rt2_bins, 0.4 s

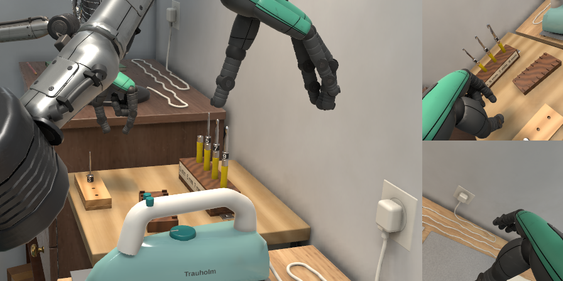R 596 -156 1141, 0 0 -100, 100 0 0, 96, tips 15 -12 123, 21 106 124, 4 106 125, -13 107 122, -28 104 102. L 470 409 939, -2 -10 -100, -98 19 0, 12, tips 15 -28 124, 15 -65 125, 6 -43 74, -10 -40 66, -22 -39 59. Base. Camera 369 -829 1311, 22 93 -30, 97 -22 4

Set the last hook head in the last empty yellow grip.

0 128 128 128 128 128 128 0 128 128 128 128 128 128 128 128 128 128 128 128 128 128 128 94 133 114 127 127 126 226 128 128 128 128 128 128 128 128 128 128 128 128 128 128 128 128 128 128
